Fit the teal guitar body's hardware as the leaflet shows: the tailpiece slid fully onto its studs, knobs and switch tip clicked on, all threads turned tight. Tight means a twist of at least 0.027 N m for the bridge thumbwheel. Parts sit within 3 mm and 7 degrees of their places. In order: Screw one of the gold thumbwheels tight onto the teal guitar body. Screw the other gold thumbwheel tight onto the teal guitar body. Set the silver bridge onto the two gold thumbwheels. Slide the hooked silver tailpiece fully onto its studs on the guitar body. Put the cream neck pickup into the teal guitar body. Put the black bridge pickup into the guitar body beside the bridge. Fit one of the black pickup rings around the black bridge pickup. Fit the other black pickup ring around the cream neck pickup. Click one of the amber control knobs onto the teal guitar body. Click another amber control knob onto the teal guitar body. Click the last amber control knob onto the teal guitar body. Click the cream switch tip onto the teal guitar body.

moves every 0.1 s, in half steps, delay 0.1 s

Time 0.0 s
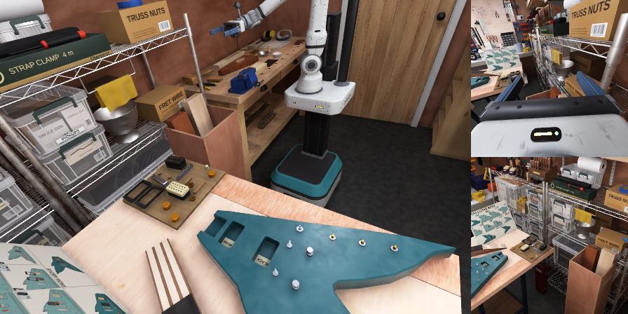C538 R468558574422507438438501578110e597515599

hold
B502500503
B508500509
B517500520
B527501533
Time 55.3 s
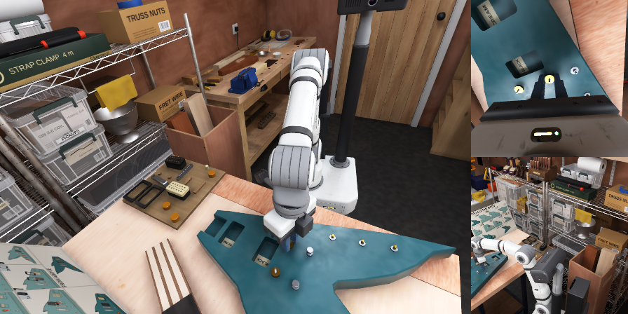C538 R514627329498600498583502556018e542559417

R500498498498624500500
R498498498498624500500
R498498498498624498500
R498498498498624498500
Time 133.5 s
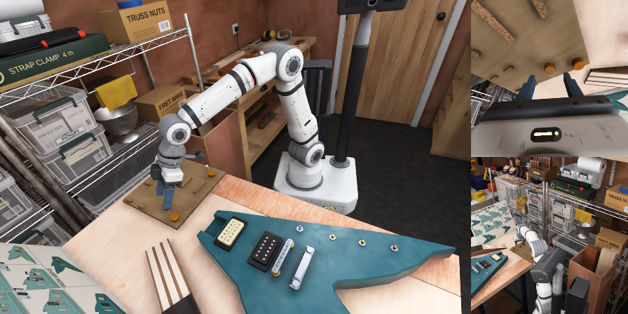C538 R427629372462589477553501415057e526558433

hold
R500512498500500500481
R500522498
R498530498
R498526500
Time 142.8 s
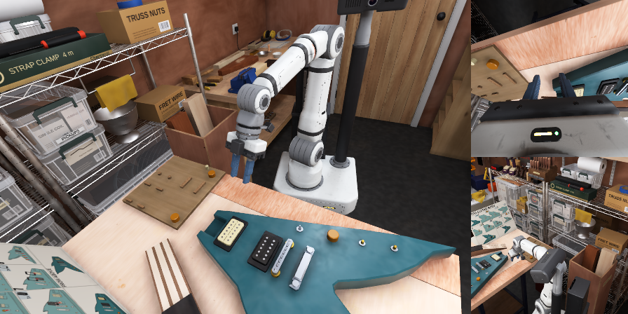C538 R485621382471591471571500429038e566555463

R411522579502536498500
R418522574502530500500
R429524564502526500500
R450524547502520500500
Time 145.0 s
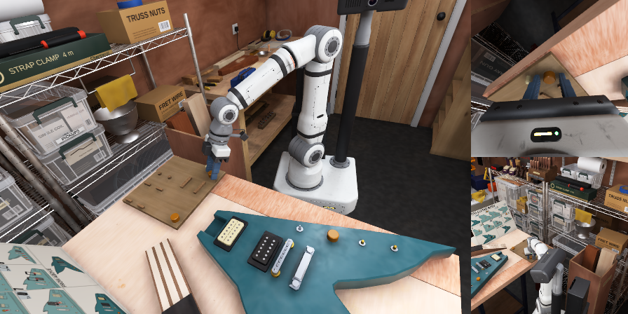C538 R460635404465592484543500410038e559554453

hold
hold
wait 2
R512480490500496500500
R528460476500490500500
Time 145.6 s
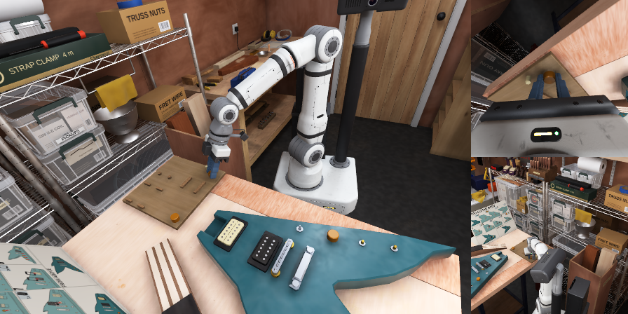C538 R460635404465592484543500410023e559554453

R553454456500480500500
R574464439498472500500
R588472429498468500500
R592474425500466500500
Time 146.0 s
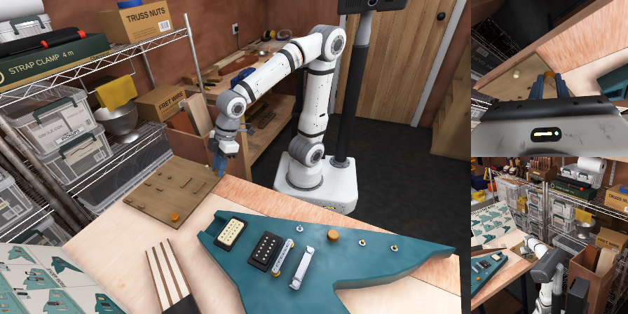C538 R469628396467592480554501416023e564555457

R593478423500464498500
R591482423498464498500
R593482423498464498500
R593482423498462500500
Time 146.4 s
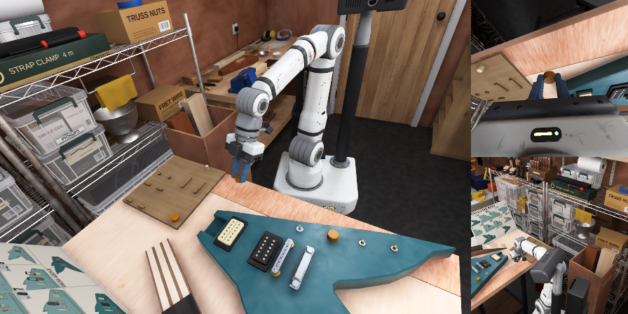C538 R490623379473592472574501433023e565556465

R593486423500462500500
R593488423500464498500
R593488423498464498500
R593490423498464498500
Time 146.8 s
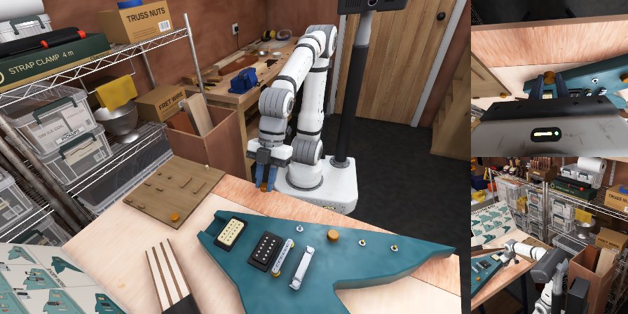C538 R506620366480592467587501451023e561555466

R595490423498466500500
R595492422500468500500
R593494421500468498500
R593498421500470498500
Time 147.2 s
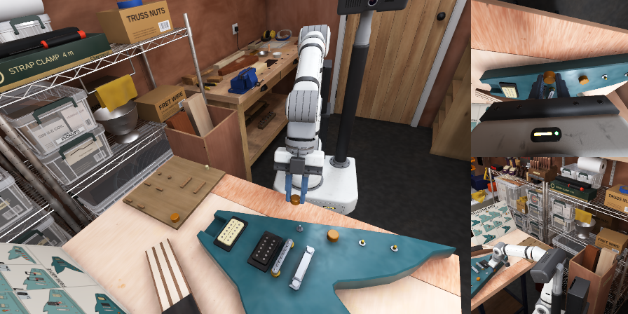C538 R527618349489592463597501474023e554554459

R593500421498472498500
R593502423498474500500
R586508430498476498500
R574516441500480498500
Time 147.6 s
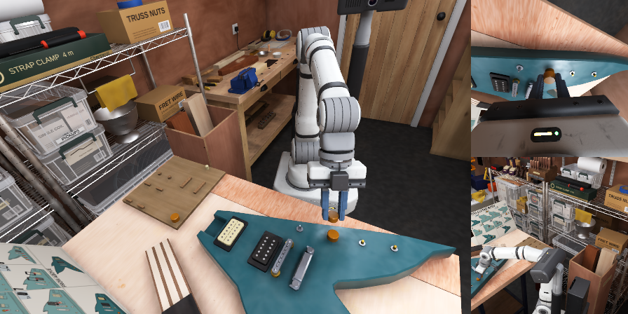C538 R545618334496592461600501493023e552554446

R551520457500488498500
R530520474498492500500
R512514490
hold
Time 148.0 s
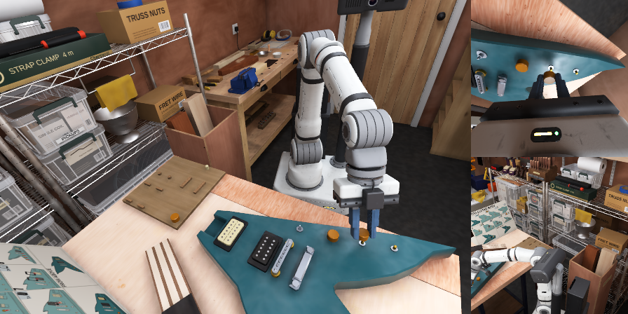C538 R554621326500592461600500502023e552554440

hold
R500500500
hold
R500504500
R500510500502500500500
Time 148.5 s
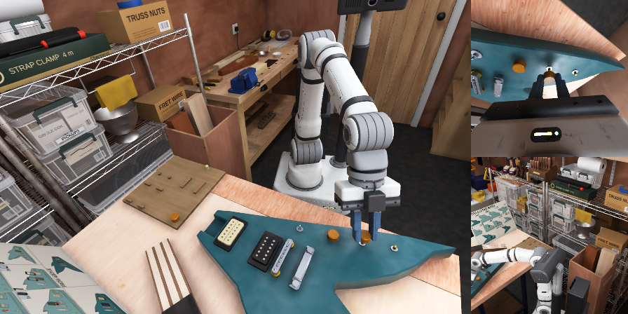C538 R554622326501592461600500502023e552554440

R500514500
R502516500
R500516500
R500518500
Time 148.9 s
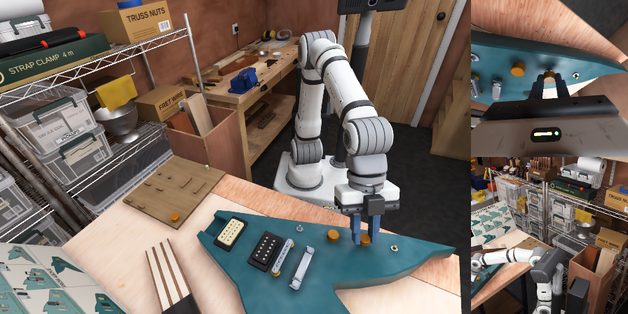C538 R555625326500592461600500502023e552554439

R500514500
hold
R500506500
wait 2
R500512500
R500518500
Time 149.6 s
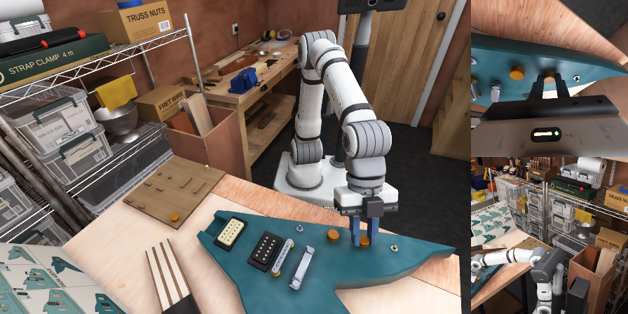C538 R555626326500592461600500502023e552554439

R500526500
R500528500
R500530500
hold
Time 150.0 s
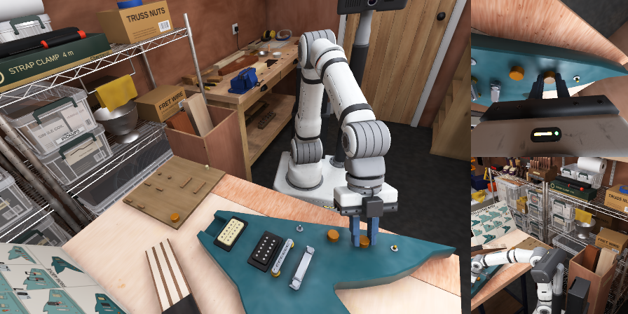C538 R555627326500591459600500502023e552554439

hold
R500522500
R500514500
R500506500
R500498500
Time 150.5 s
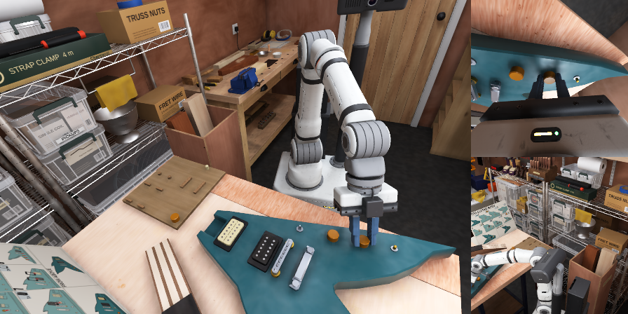C538 R555627326500592460600500502023e552554439

hold
R500496500
hold
hold
R500496500500500500515
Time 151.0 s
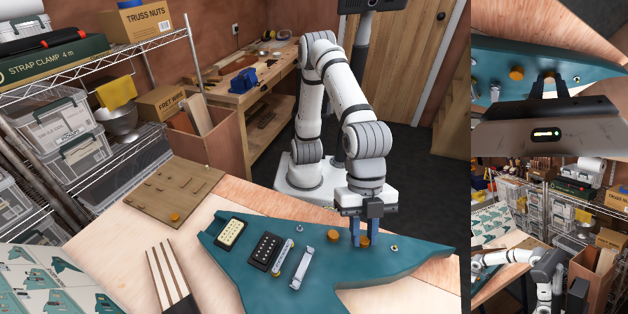C538 R555627326500592462600500502023e552554439

hold
hold
hold
hold
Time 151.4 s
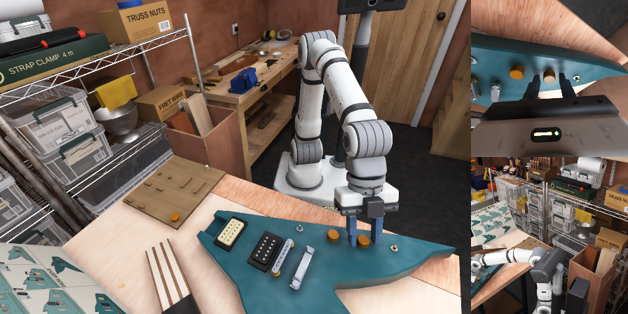C538 R555626326500592461600500502038e552554439

hold
R498474500
R492450501500502500500
R458446512500510500500
R422466522500520500500
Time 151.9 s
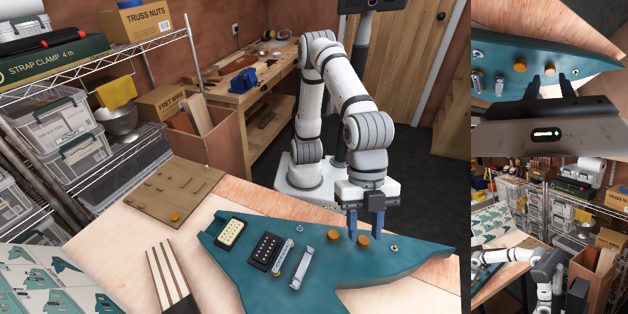C538 R552619327499592462600500499038e552554441

R396482529498526500500
R392490530498526500500
R390496530498526502500
R390500532498528502500
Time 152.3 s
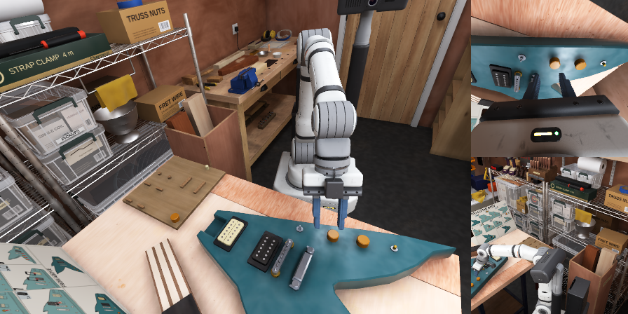C538 R531616333493592461598500482038e552554446

R390502532498528502500
R390500532498528502500
R388504529500528502500
R390506530500528502500
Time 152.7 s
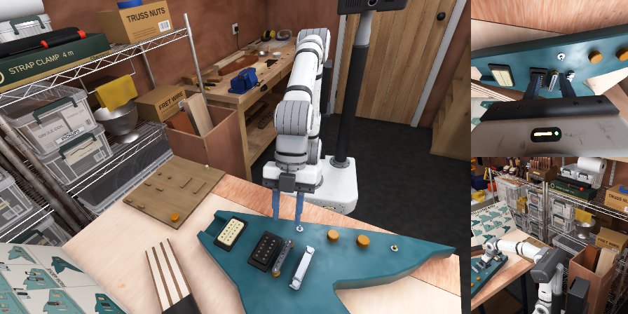C538 R511616338486591461594500466038e551554447

R390506530500528502500
R390506532498528502500
R390508532497526504500
R390510532499526504500
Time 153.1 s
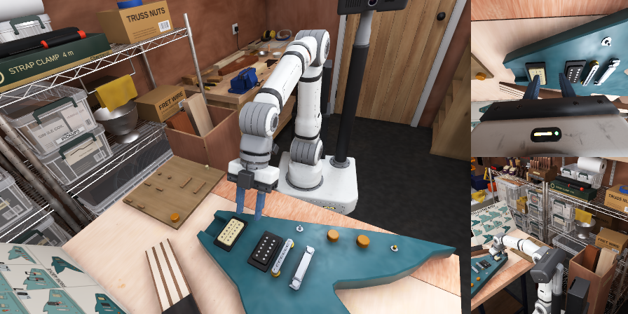C538 R489618345479591464586499448038e550554445

R390510530500526502500
R390514530500524502500
R390514530498522502500
R392516530497522504500
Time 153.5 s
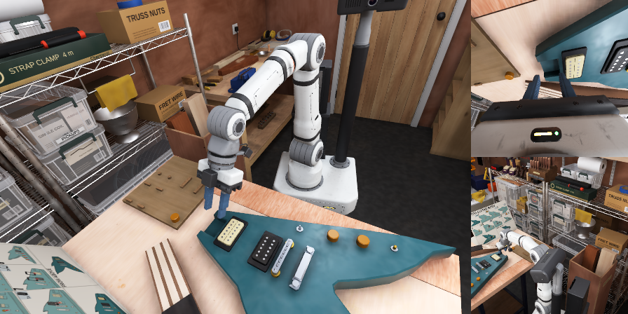C538 R468620351472590468576500435038e544554440

R392518530499522504500
R396522531500520502500
R407526526500518502500
R422528522500514502500
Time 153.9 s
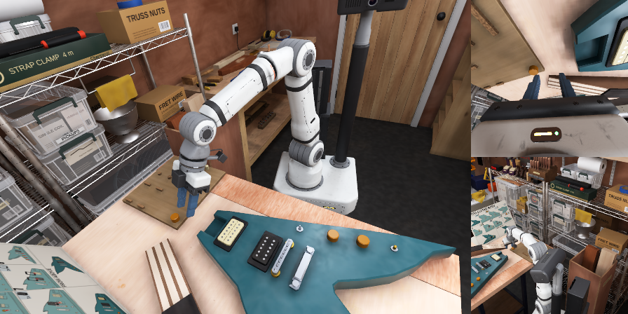C538 R446624357467590471566500425038e536556434

R447528514500510502500
R471524508
R489514504
hold
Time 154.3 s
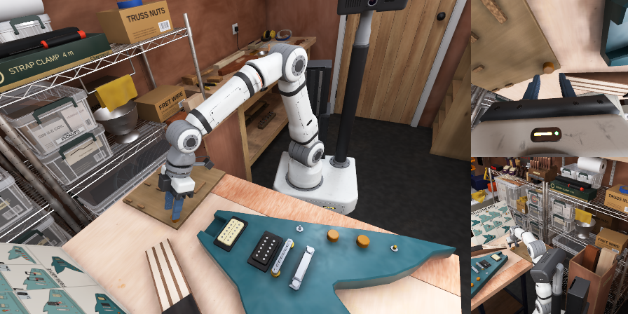C538 R437629360464589473561500421038e529558431

R500500500
hold
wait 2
R500510500
R500520500
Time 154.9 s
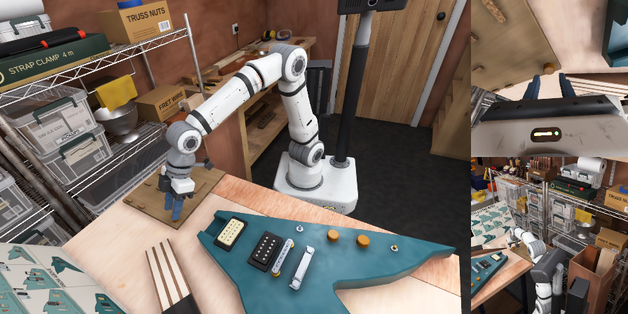C538 R437629360464589473561500421038e529558431

R498528498
R498526498
R500520500
hold
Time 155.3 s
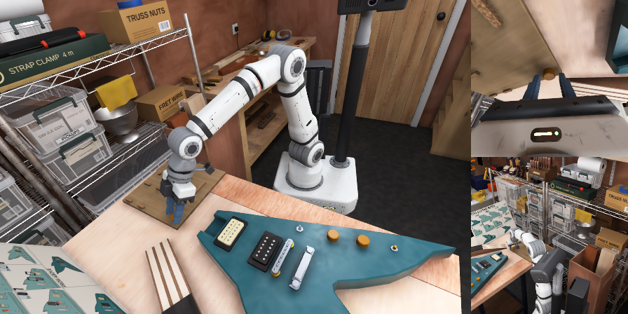C538 R436634359464589473561500421038e527559430

R500502500
hold
hold
R500500500
hold
R500500500500500500462
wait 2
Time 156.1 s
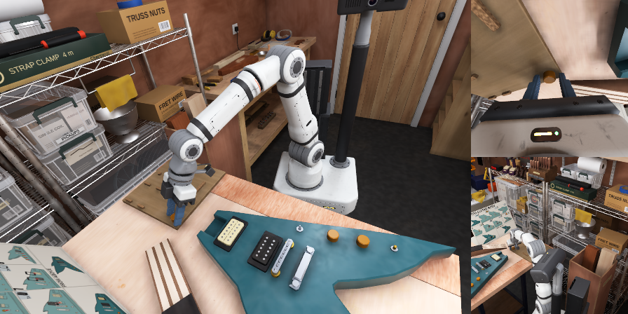C538 R436635359464589473561500421038e527559430

hold
hold
hold
hold
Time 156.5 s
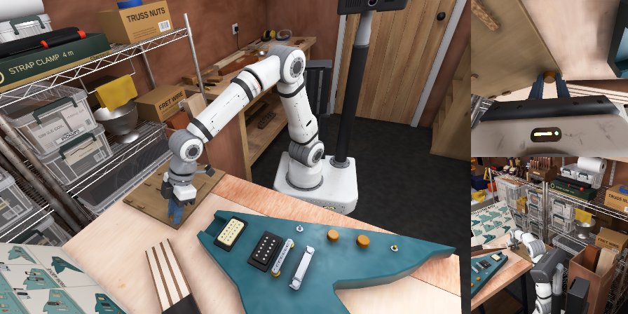C538 R436635359464589473561500421024e527559430

hold
R509476497
R523452493500496500500
R553440486500490500500
R582450478500486500500
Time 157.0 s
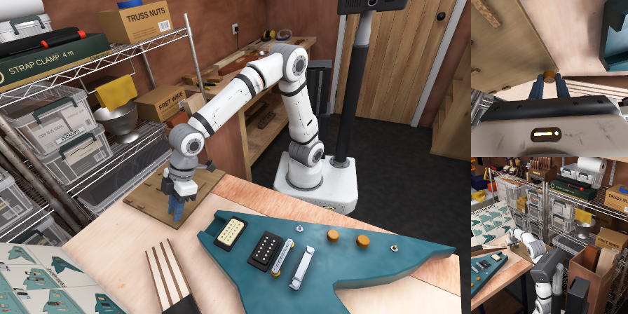C538 R439629358465589472563500422023e529558431

R602462471500482500500
R608470470500480500500
R608476470500478500500
R608480468500478498500
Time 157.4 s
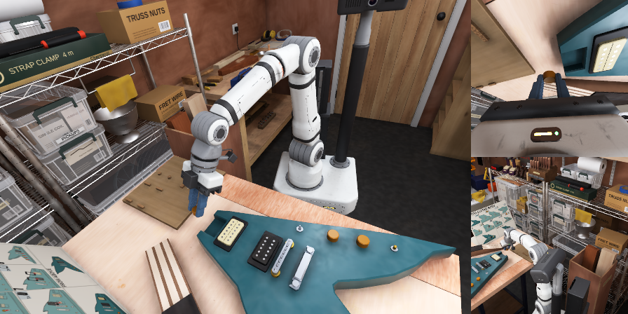C538 R459622353468589468572501430023e540555436

R610484468500476498500
R610486468500476498500
R610488468498474500500
R612488469498474500500
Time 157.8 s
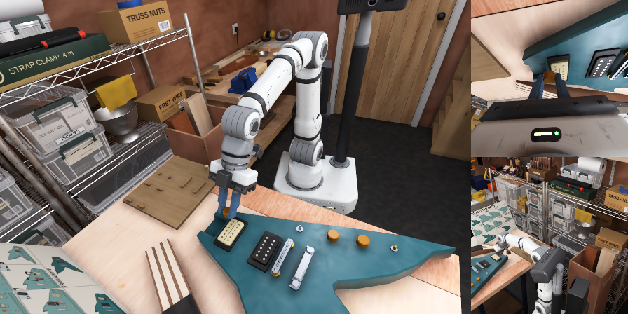C538 R484618346474589463583501445023e549554444

R610492468500474498500
R612492469500474498500
R610494468500472498500
R610494468500472498500
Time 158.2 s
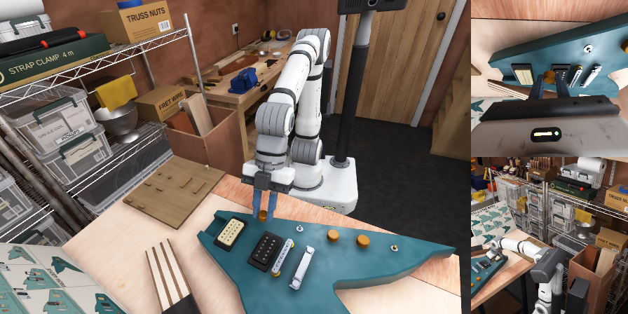C538 R503617340481589459591501458023e551554447

R610498466500470498500
R612498467498470500500
R612498469498472500500
R612500469500472498500
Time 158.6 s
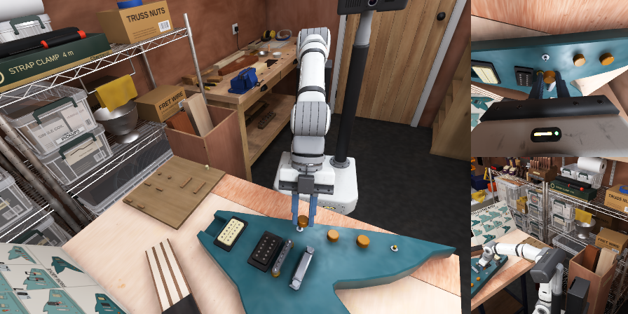C538 R526616334489589456597501477023e552553449

R610504466500472498500
R610506466500472498500
R610506468498474498500
R608510468500474498500
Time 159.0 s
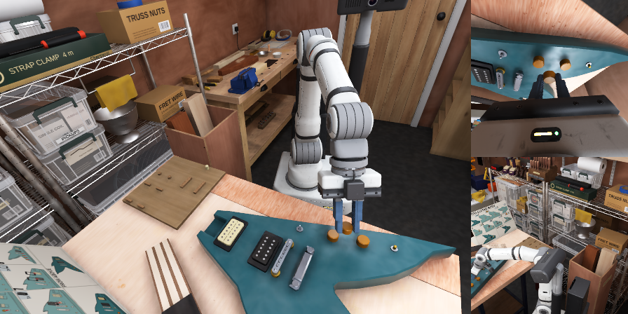C538 R548617328498589455600500496023e552554446

R600514471500476500500
R585516475500480500500
R559518483498486498500
R534518489498492498500
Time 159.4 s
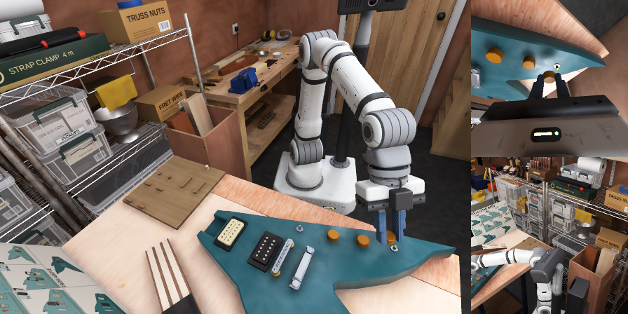C538 R568620322505589455599500512023e553554438

R515512496
R504506499
R500500500
hold
hold
